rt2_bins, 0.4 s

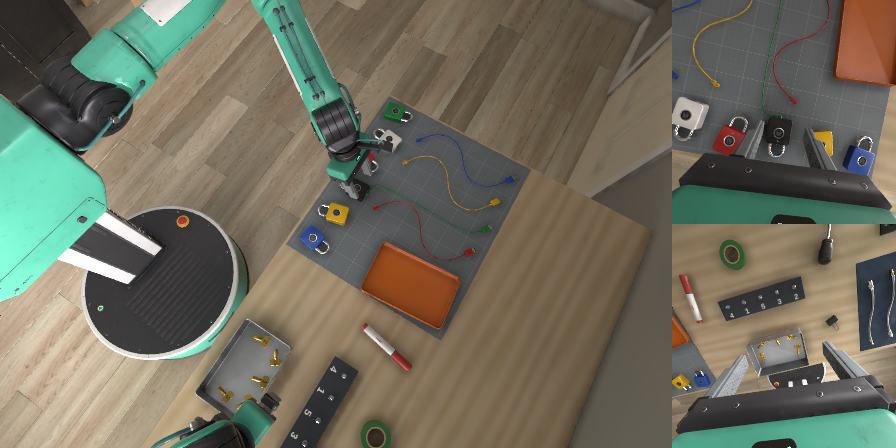R 648 3 226, 0 0 -100, 0 -100 0, 110. L 495 519 69, 33 4 -94, 13 -99 0, 58. Camera 688 174 927, -19 25 -95, 79 61 0

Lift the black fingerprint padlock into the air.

0 128 128 128 128 128 128 0 129 128 124 128 128 128 120
